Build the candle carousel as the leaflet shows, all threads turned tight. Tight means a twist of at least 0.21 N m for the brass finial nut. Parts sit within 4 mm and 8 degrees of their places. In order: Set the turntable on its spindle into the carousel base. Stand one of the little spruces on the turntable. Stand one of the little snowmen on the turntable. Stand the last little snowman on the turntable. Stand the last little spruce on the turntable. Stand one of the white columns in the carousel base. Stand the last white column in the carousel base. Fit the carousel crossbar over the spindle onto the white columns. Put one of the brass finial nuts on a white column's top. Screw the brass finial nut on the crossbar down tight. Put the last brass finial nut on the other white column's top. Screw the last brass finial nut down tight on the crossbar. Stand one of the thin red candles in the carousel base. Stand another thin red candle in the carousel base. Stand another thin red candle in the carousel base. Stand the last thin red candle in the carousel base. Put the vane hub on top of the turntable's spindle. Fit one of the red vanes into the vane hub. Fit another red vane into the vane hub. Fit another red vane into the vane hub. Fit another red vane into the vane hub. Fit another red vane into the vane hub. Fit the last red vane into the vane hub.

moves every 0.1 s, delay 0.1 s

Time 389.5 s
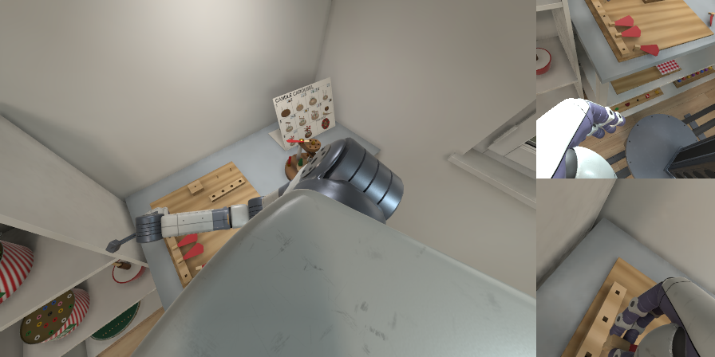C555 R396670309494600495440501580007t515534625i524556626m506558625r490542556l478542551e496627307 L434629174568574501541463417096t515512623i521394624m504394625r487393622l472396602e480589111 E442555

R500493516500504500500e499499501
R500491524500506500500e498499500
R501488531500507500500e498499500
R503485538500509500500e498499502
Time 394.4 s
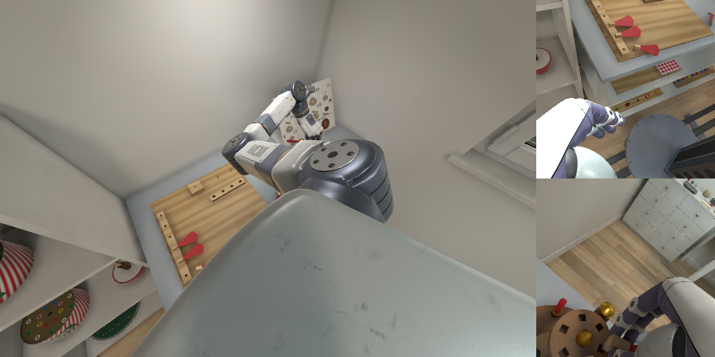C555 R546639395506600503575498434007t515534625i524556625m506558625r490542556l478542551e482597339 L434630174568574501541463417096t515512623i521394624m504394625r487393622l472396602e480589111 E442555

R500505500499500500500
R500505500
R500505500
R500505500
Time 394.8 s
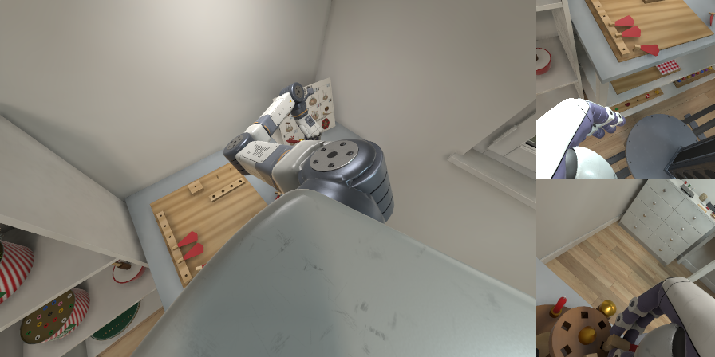C555 R546640396506600502575497433007t515534625i524556625m506558625r490542556l478542551e482598339 L434630174568574501541463417096t515512623i521394624m504394625r487393622l472396602e480589111 E442555

R500504500
hold
hold
hold
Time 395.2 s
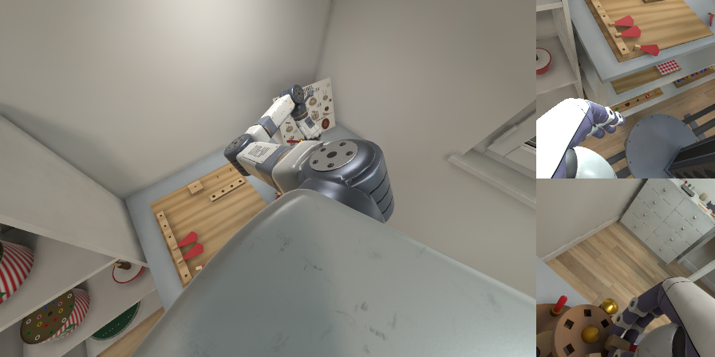C555 R546642395506600502575497433007t515534625i524556625m506558625r490542556l478542551e483598339 L434630174568574501541463417096t515512623i521394624m504394625r487393622l472396602e480589111 E442555

R500503499501501500500
R499506499502501499500
R499506499
hold
R500500500
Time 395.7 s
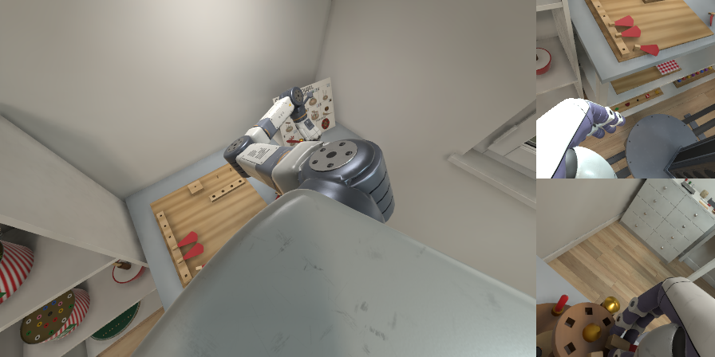C555 R546644395507600503574497433007t515534625i524556625m506558625r490542556l478542551e482599338 L434630174568574501541463417096t515512623i521394624m504394625r487393622l472396602e480589111 E442555

hold
hold
Rt501506498i499496499m500498499
Rt501500500i500499500m500499500
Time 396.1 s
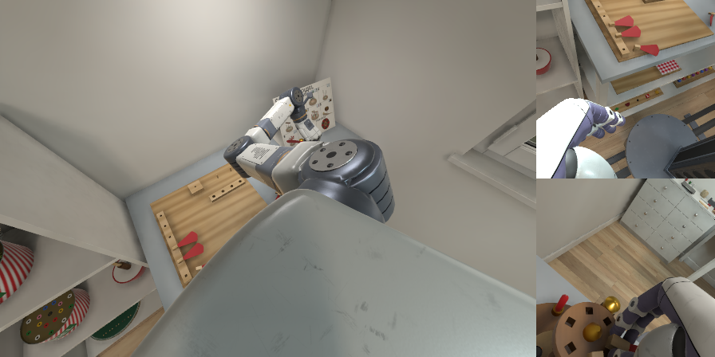C555 R546644395507600503574497433007t515534625i524556626m506558625r490542556l478542551e482599338 L434630174568574501541463417096t515512623i521394624m504394625r487393622l472396602e480589111 E442555

Rt500498500i500502500m500502500
Rt500496500i500504500m500504500
hold
Rt500498500
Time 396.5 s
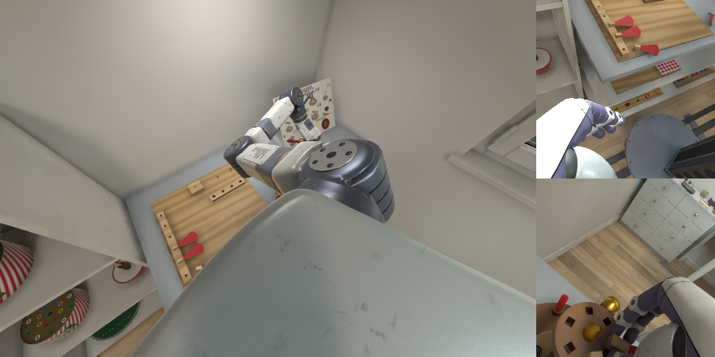C555 R546644395507600503574497433013t515531625i524559626m506560625r490542556l478542551e482599338 L434630174568574501541463417096t515512623i521394624m504394625r487393622l472396602e480589111 E442555

Rt500501500i500502500r500499504l501498502
Rl500499503
R500494500r500499507l500499504
R500484500r500499505l500499503
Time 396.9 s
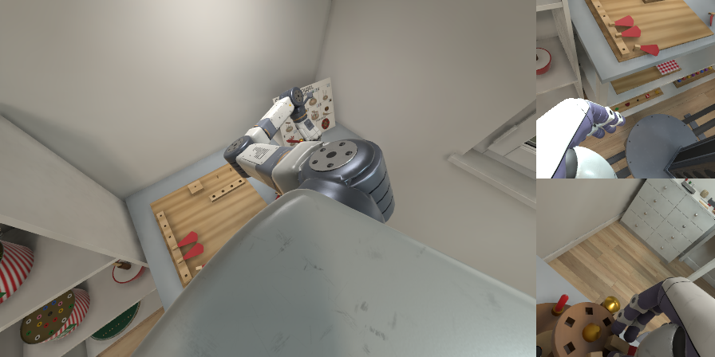C555 R546644395507600503574497433015t515531625i524561626m506562625r490541560l478541553e482599338 L434630174568574501541463417096t515512623i521394624m504394625r487393622l472396602e480589111 E442555

R500474500r500499504l501497504
R500468500r500500502l501498503
R500467500r500500502l501499503
R500472500
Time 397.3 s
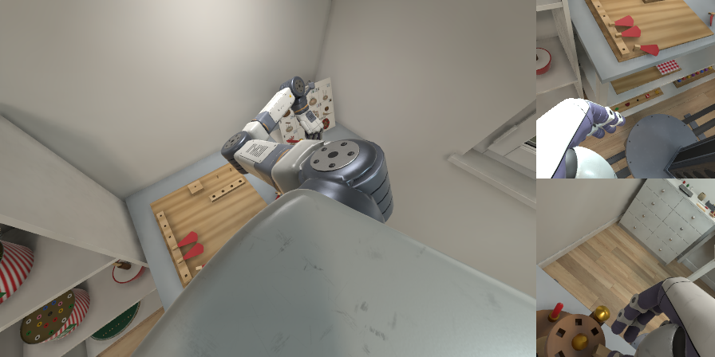C555 R546633395507600504574497433015t515531625i524562626m506562625r490540564l479538558e481596339 L434630174568574501541463417096t515512623i521394624m504394625r487393622l472396602e480589111 E442555

R500481500
R500492500l500501501
hold
hold
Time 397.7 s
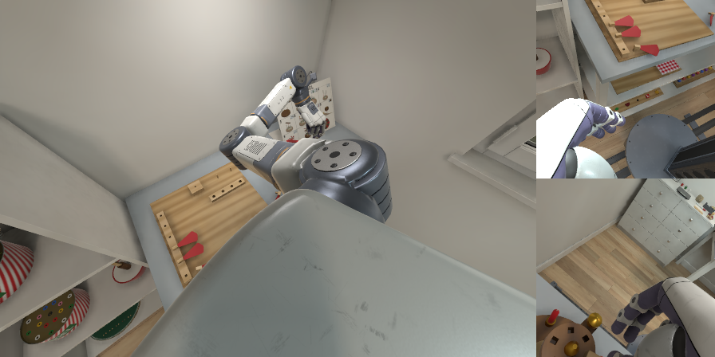C555 R546626395507600503574497433015t515531625i524562626m506562625r490540566l479539559e480593341 L434630174568574501541463417096t515512623i521394624m504394625r487393622l472396602e480589111 E442555

hold
R501500500
R505498500501499499500
R509497500501498497500
R514495500501496495500
R518492501501495494500e509513497
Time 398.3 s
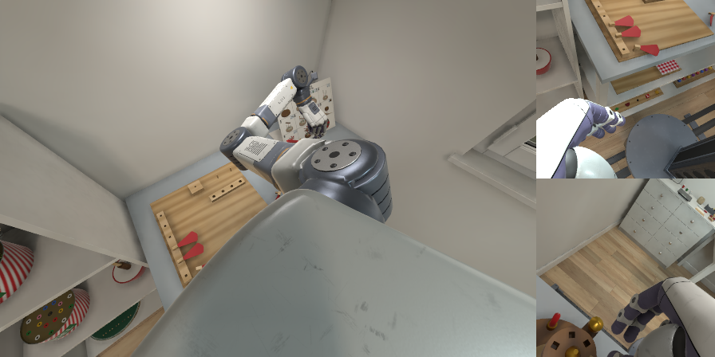C555 R548625395508600504575497434015t515531625i524562626m506562625r490540566l479539560e481594341 L434630174568574501541463417096t515512623i521394624m504394625r487393622l472396602e480589111 E442555

R522489501501494493500e514518496
R525487501502493491500e517521495
R527483501502492489500e519522494
R527480502501490487500e522524492
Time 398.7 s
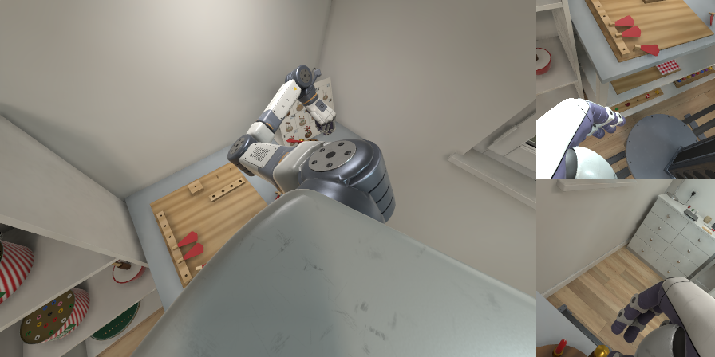C555 R557621396518598507579490440015t515531625i524562626m506562625r490540566l479539560e486600339 L434629174568574501541463417096t515512623i521394624m504394625r487393622l472396602e480589111 E442555

R526475503500487485500e526525491
R525472505500485484500e530526489
R521468505499484482500e533526488
R516465506497482480500e537526486
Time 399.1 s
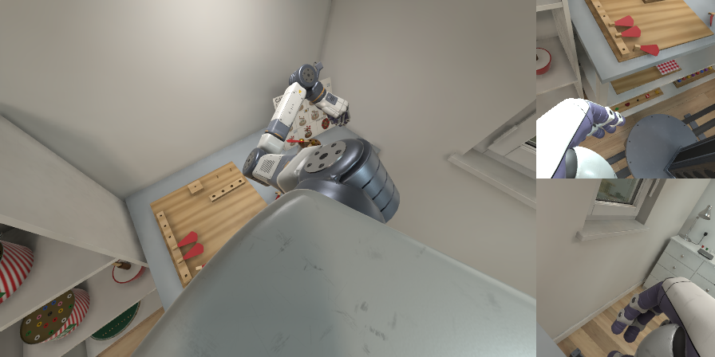C555 R568611397536593513585473454015t515531625i524562626m506562625r490540566l479539560e496610336 L434629174568574501541463417096t515512623i521394624m504394625r487393622l472396602e480589111 E442555

R510464507495480479500e540525484
R503463508494479478500e543522483
R494465509493478476500e545520481
R485467509491476475500e548517480
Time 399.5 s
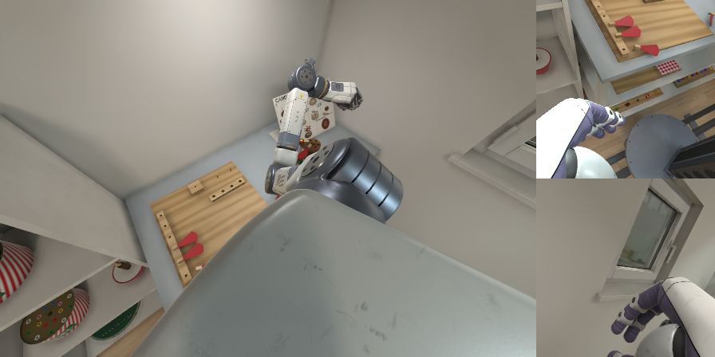C555 R574596400557580520582446480015t515531625i524562626m506562625r490540566l479539560e512620330 L434629174568574501541463417096t515512623i521394624m504394625r487393622l472396602e480589111 E442555

R477472509488475474500e550514479
R469479507486475473500e551510478
R462486505485474471500e553506477
R456494503484474471500e553501477
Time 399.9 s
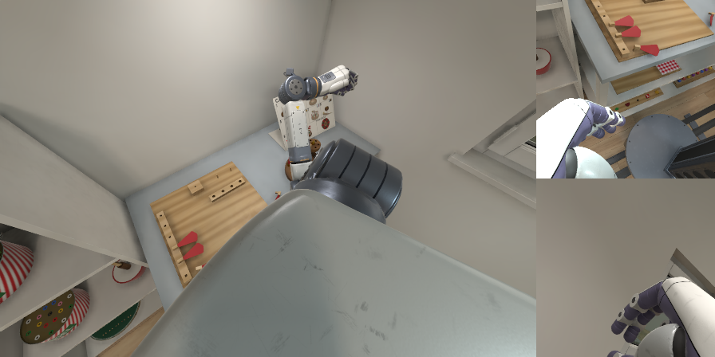C555 R565583404574559532557420517015t515531625i524562626m506562625r490540566l479539560e532626321 L434629174568574501541463417096t515512623i521394624m504394625r487393622l472396602e480589111 E442555

R451503501483473471500e553496478
R444512499483471471500e552491480
R437522497484468472500e552486484
R430533495485464475500e550479489
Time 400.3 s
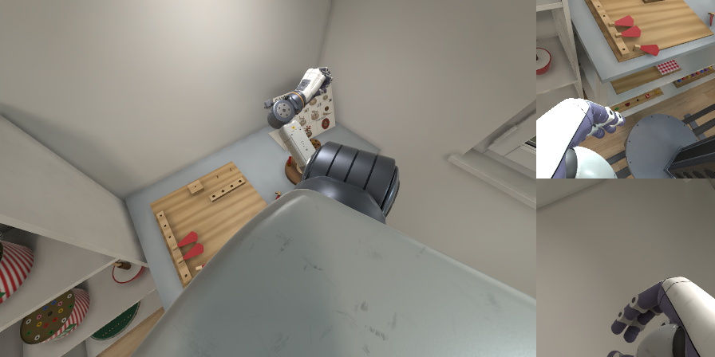C555 R545582406578536551507414550015t515531625i524562626m506562625r490540566l479539560e554625313 L434629174568574501541463417096t515512623i521394624m504394625r487393622l472396602e480589111 E442555

R423547491485459479500e549473495
R418563482483455484500e546468502
R420580467478453490500e542464508
R430592449472454494500e537460512
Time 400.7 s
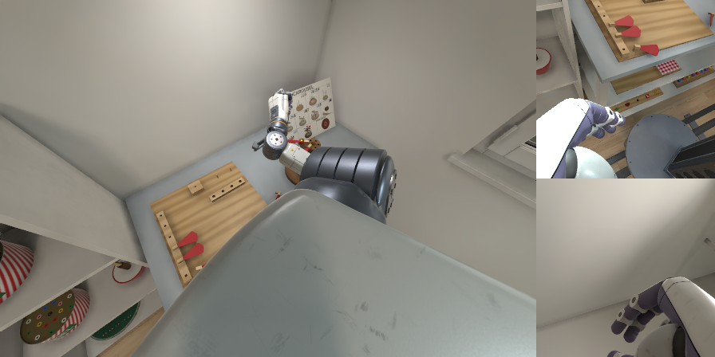C555 R513601402550529581450433555015t515531625i524562626m506562625r490540566l479539560e574615310 L434629174568574501541463417096t515512623i521394624m504394625r487393622l472396602e480589111 E442555

R446600432466458497500e532458516
R467599419462464499500e525459518
R488592411459471499500e520461519
R506579409460477498500e515463518
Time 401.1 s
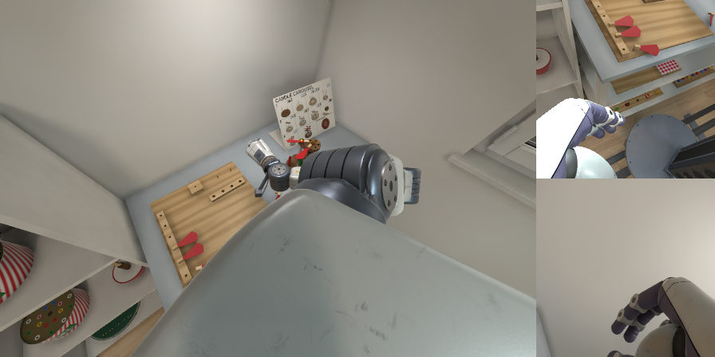C555 R488641376504564577418459539015t515531625i524562626m506562625r490540566l479539560e586599316 L434629174568574501541463417096t515512623i521394624m504394625r487393622l472396602e480589111 E442555

R519564413462483496500e510467518
R528551419465488495500e506471517
R531538429469493495500e504475517
R530526442474496495500e501480514
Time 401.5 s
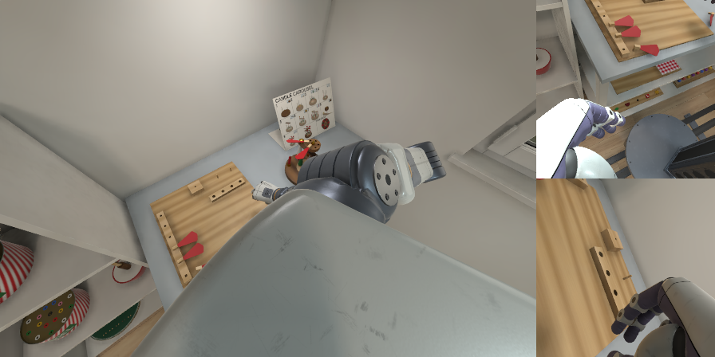C555 R494671337493594533407483531015t515531625i524562626m506562625r490540566l479539560e591586322 L434630174568574501541463417096t515512623i521394624m504394625r487393622l472396602e480589111 E442555

R526517455479497495500e500484512
R520511468485498496500e499489509
R512506482491499498500e499493507
R506502492496500499500
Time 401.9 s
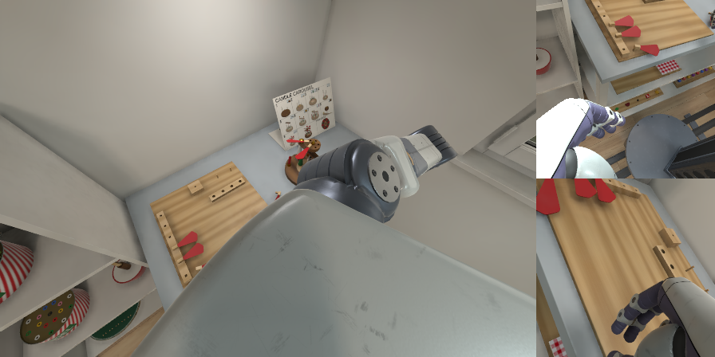C555 R505679316499600504404498529015t515531625i524562626m506562625r490540566l479539560e592580326 L434629174568574501541463417096t515512623i521394624m504394625r487393622l472396602e480589111 E442555

R501500499
hold
hold
hold
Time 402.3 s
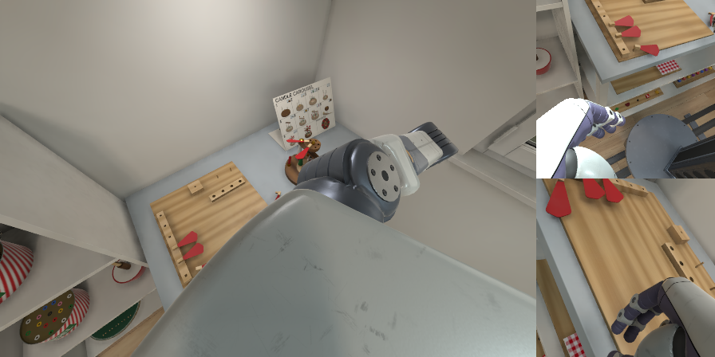C555 R507679314500600500404500529015t515531625i524562626m506562625r490540566l479539560e592579327 L434629174568574501541463417096t515512623i521394624m504394625r487393622l472396602e480589111 E442555

R499500512t500496500i500505500m500505500
R498500526
R498501542
R498501553499500500500
